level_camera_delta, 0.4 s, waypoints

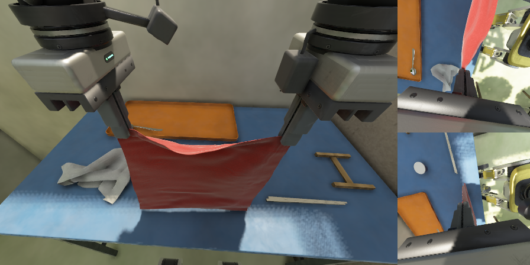R 137 163 156, 1 100 -2, -6 -2 -100, 2. L -121 164 171, 0 100 -1, -6 -1 -100, 2. Base. Camera 466, 0 71 70, 100 0 0

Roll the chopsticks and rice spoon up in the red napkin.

R496489437495500501498 L497489437494500500498 B500500500
